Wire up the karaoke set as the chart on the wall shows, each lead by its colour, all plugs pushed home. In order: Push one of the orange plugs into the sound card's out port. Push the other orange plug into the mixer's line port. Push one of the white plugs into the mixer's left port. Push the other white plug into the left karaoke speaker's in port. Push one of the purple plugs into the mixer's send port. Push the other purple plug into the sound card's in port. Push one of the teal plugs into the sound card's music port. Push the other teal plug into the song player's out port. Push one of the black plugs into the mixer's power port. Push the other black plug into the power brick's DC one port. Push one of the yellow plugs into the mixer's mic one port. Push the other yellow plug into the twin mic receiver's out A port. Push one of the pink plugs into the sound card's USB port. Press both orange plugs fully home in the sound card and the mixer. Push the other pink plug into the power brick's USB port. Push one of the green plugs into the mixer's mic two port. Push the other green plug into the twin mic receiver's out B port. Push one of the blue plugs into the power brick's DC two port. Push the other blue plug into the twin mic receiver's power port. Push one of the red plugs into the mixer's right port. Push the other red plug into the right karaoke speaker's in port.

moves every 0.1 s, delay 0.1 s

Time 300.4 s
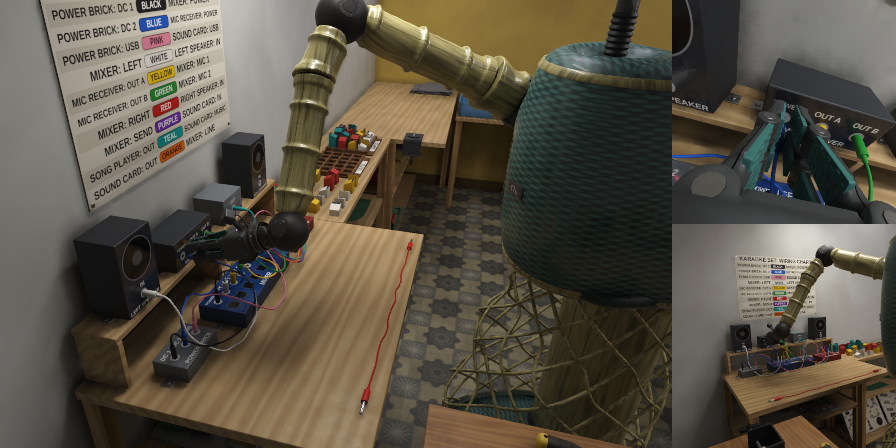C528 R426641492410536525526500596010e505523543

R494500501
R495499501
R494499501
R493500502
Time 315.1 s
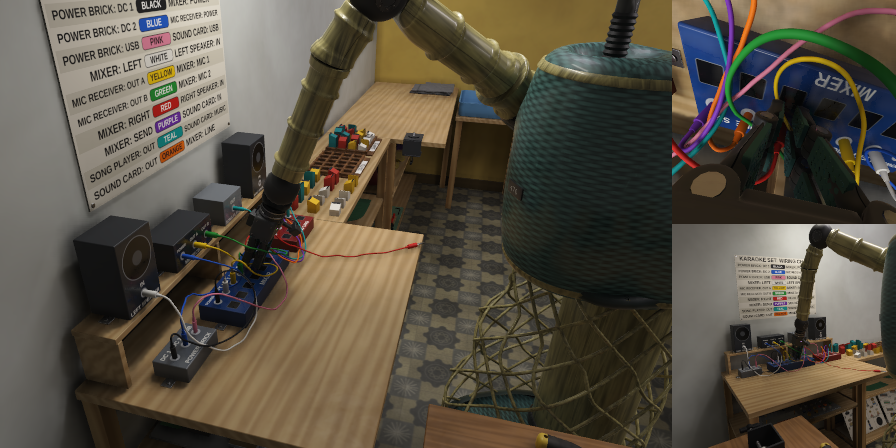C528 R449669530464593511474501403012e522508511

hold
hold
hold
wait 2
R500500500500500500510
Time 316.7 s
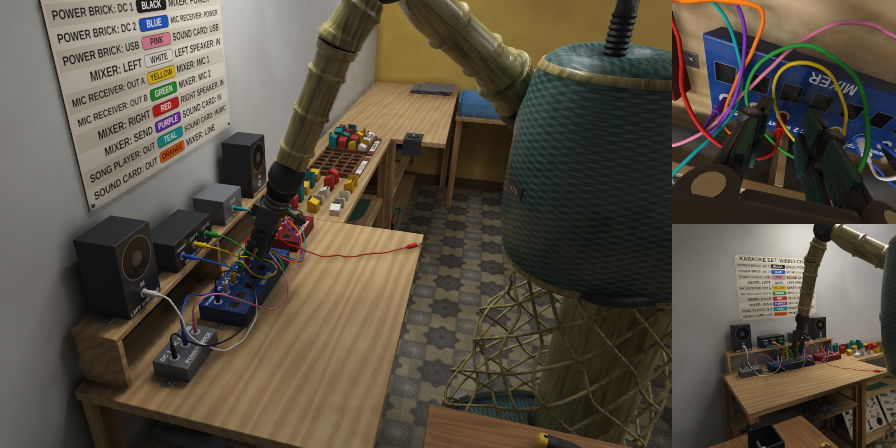C528 R454659529464593510474501403034e527498516

R544457503508495494500e530453543
R551469512512493489500e519463561
R555481520515491484500e509476565
R556493525516490479500e498490562
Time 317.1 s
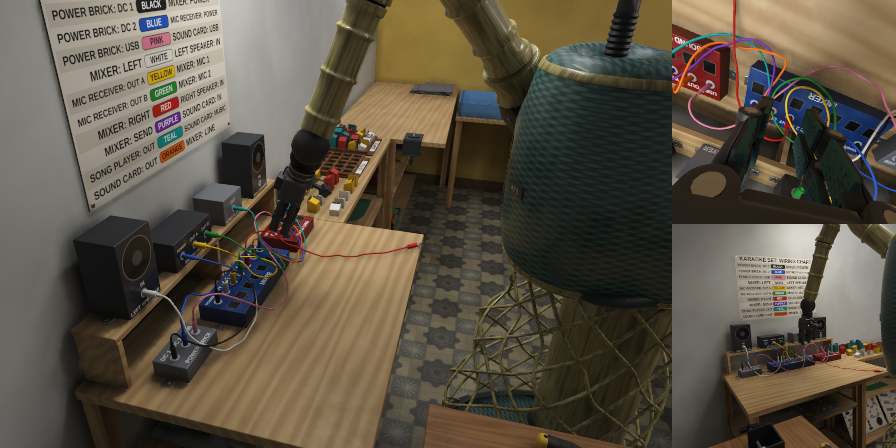C528 R472641530469593519481513403034e540479530

R556499526515490476500e491500556
R554504526512490473500e485509552
R553507527510491471500e480516547
R552509527508492469500e477522544
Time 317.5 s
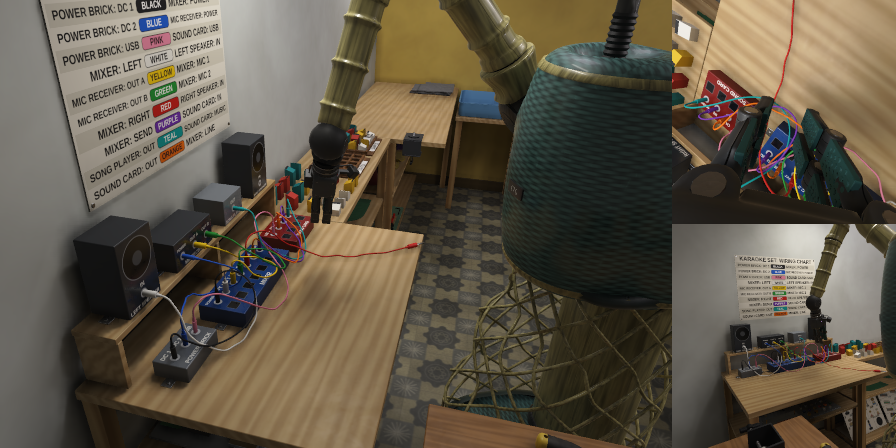C528 R496640542495593536504536407034e538477552

R551510525506493468500e475527540
R550511525504494467500e473532538
R550512525502495467500e473535535
R549512525500497468500e474538532
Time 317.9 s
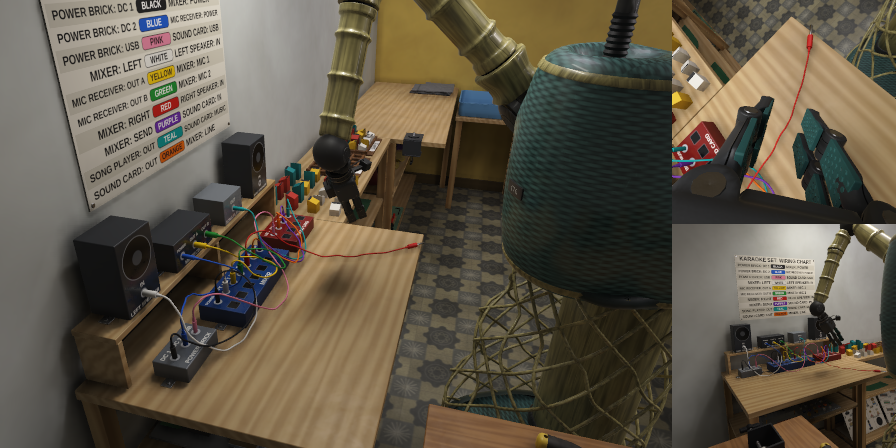C528 R515643552526585545528538412034e528487569

R549512524500498468500e474541530
R549513524499500468500e474545529
R549515524498501469500e475549527
R546519523498502473500e476551525
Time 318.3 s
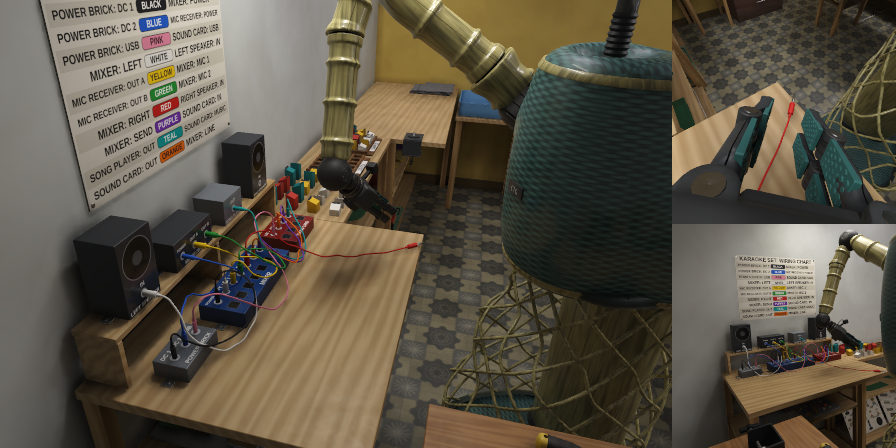C528 R538649564563561548547519414034e517504582

R543524521498503477500e477553520
R534530516499502485500e480548511
R525534512500501493500e483541503
R515531507e487532499
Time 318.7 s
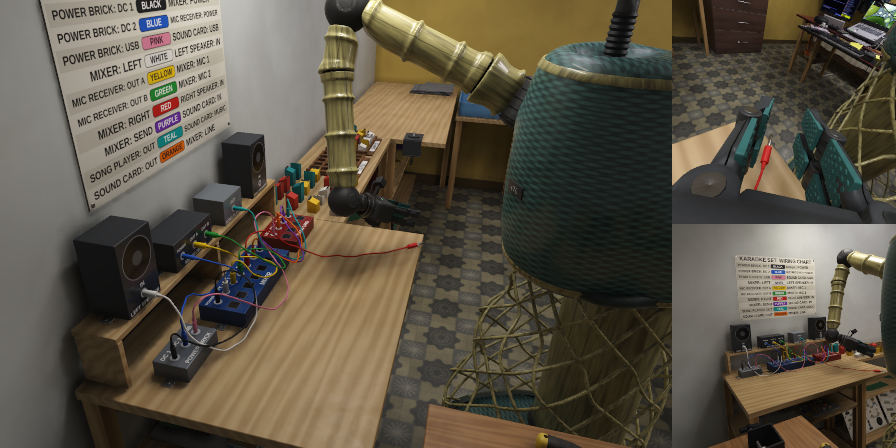C528 R556660573581538544548500412034e508525590

R507525503
R502514500
R500504499
R500500499
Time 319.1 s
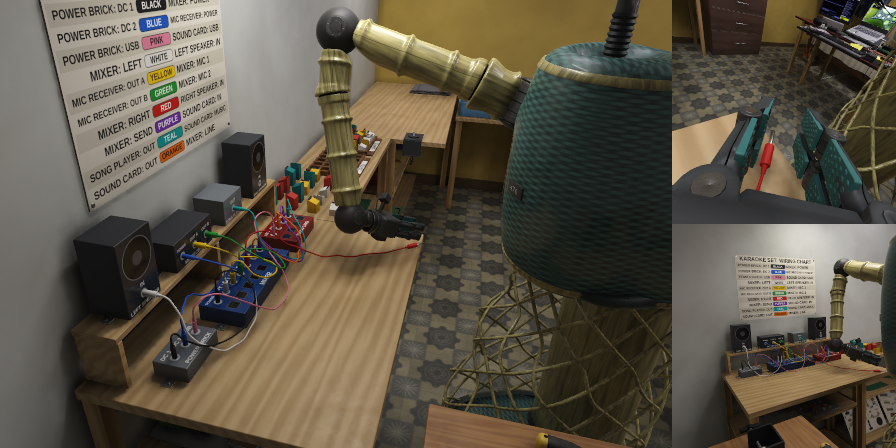C528 R560671576582536544548500412034e503536589

hold
R500501500500500500486
R498505501500501500500
R496510502
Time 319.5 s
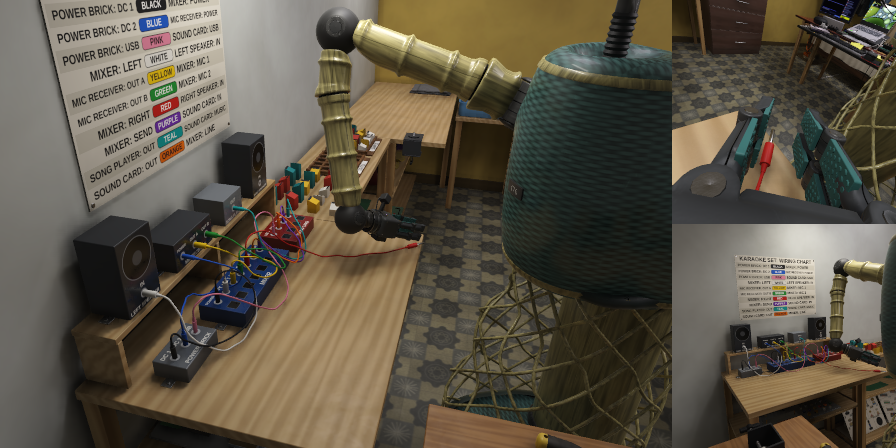C528 R560671576582537544548500412028e503536589

R496514502500501501500
R496516501500501501500
R498515500e497515504
R499513500e497513503
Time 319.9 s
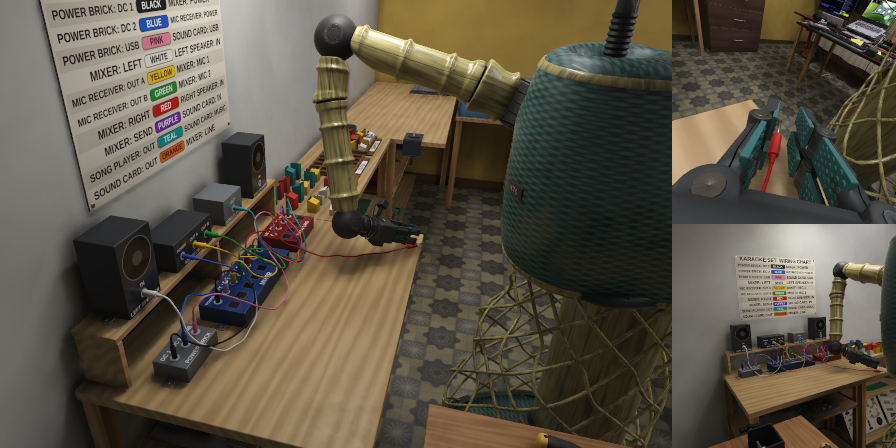C528 R558675576582537543546500411020e502541588

R500510500e497509499
R500507500e498506498
Re499502499
R501501500
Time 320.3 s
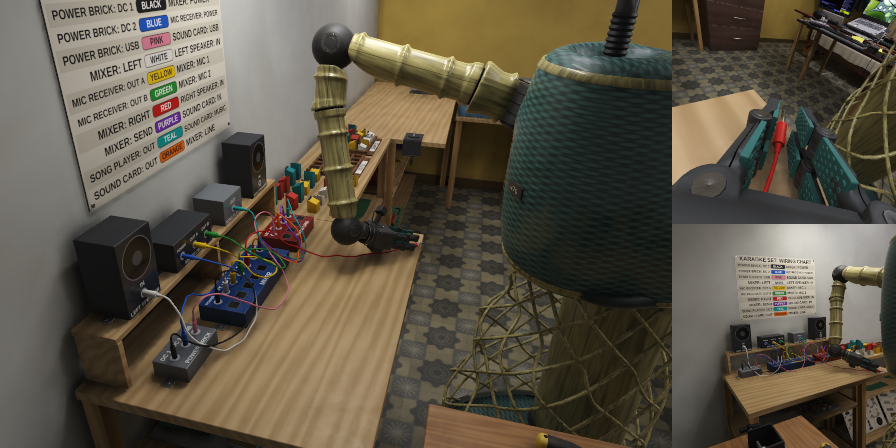C528 R558681576582537543546500411020e500545589

hold
hold
R501501500500500500490
R501501500500500500490
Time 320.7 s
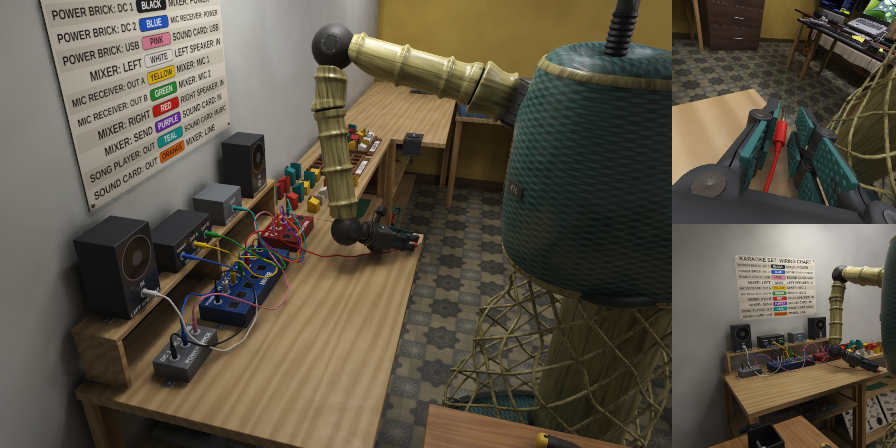C528 R558681576582537543546500411020e500545588

R500501500500500500482
hold
hold
hold
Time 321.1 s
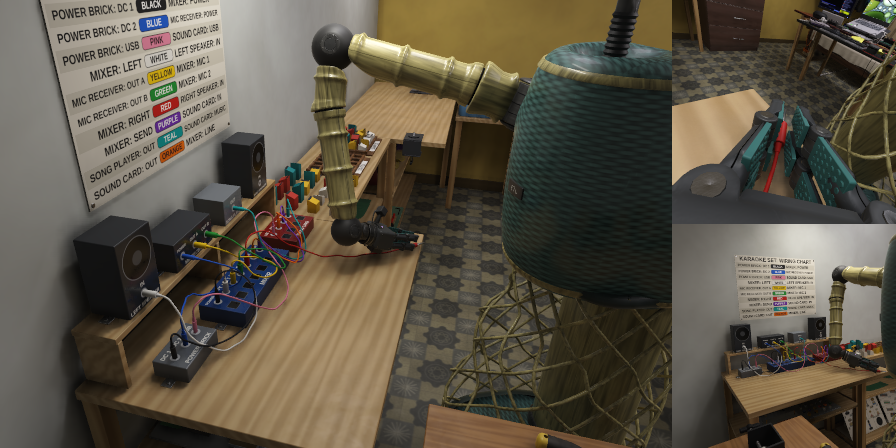C528 R558681576582537543546500411012e500546588

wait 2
R499488500499499501500
R496475501498497501500
R490466502497489502500e509461492
R484465504496480503500e509457480
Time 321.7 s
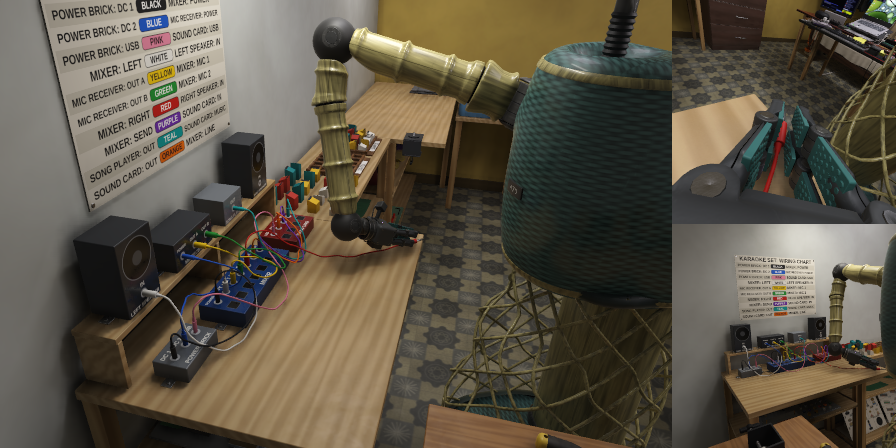C528 R557676577581539544548499412012e502540589

R478467505495472504500e509456469
R474471506495468503500e509459464
R469474507496466503500e510463461
R466477507498466502500e510468460
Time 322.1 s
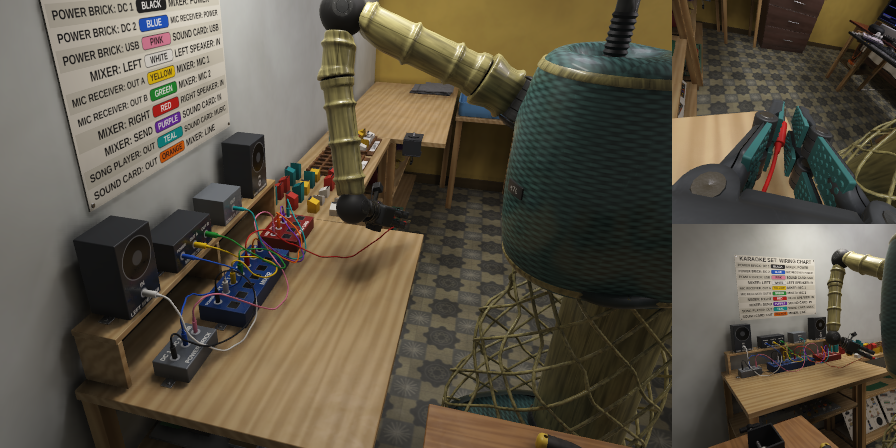C528 R550664578562546563572497431012e506521578

R464480508500465500500e509473459
R463482508501465499500e509479460
R460484508502465498500e508483462
R459486508504465496500e506487465
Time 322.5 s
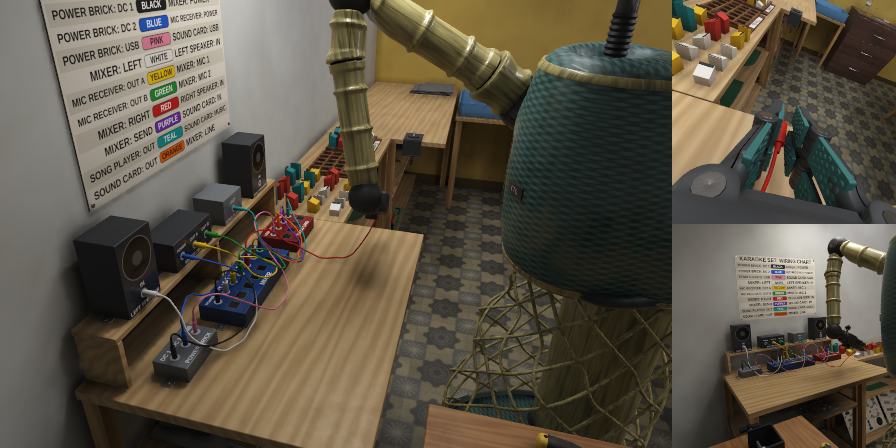C528 R535654582524549584597496474012e511509563

R457487508506466495500e505492466
R456488508507466495500e505495468
R455490508508467494500e504498470
R456492508510467492500e502501474
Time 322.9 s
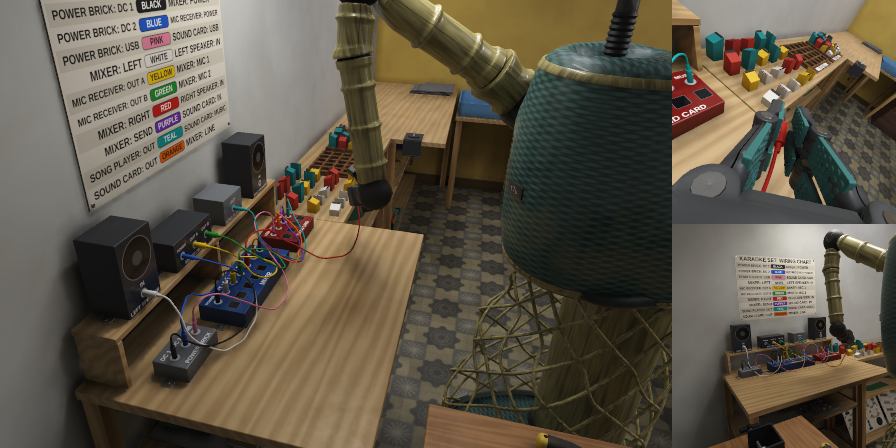C528 R514648585478542588595489529012e514505549

R456493508511468491500e500503478
R456494508511469491500e500504481
R457495508512469490500e499505482
R459496507513469490500e498507484
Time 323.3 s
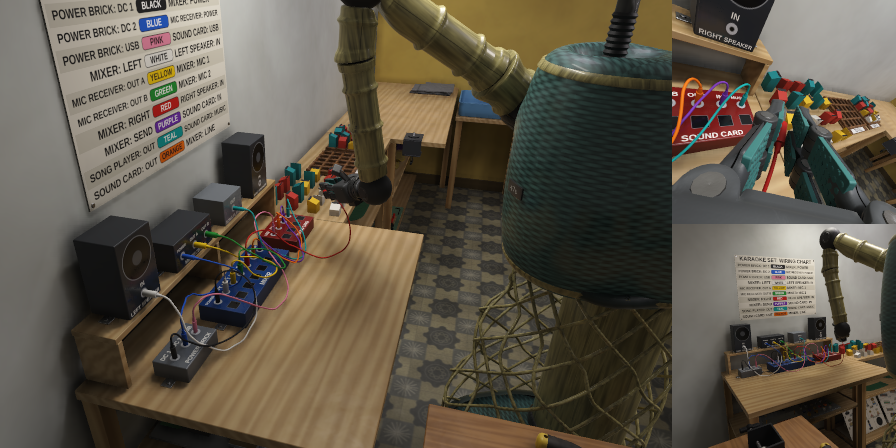C528 R495644589444534576570471565012e515505540

R461496507514471490500e497508487
R463498507514473490500e497508490
R464499508511479492500e497507496
R465499509507486495500e497504501
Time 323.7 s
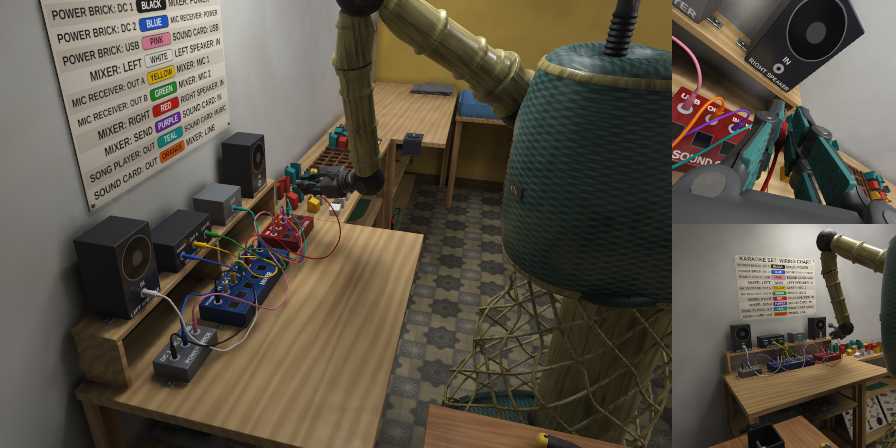C528 R478643592421531554533448579012e514508534

R471499509504494498500e498502504
R478500507e498502504
R487500503
hold
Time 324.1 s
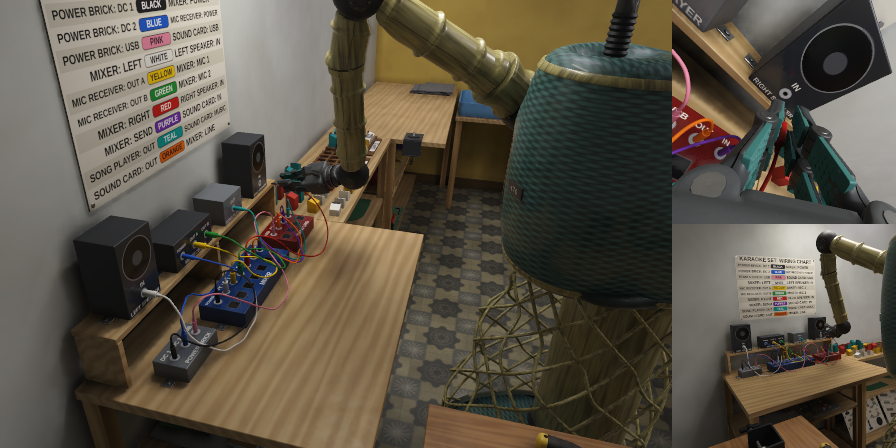C528 R466643595417531546521441578012e513509535

hold
hold
R495500501500499500500
R489501503500498500500
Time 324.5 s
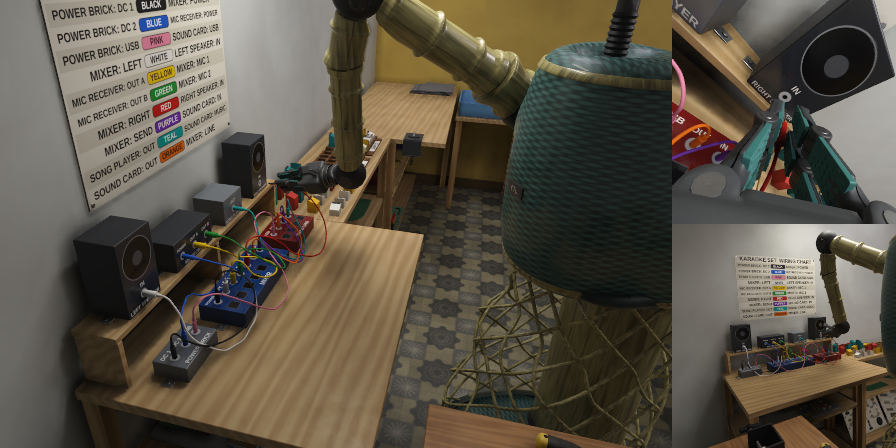C528 R464643595417531546521441578012e513509535

R487501504
R488500503500499500500
R489499502500499500500
R490499503
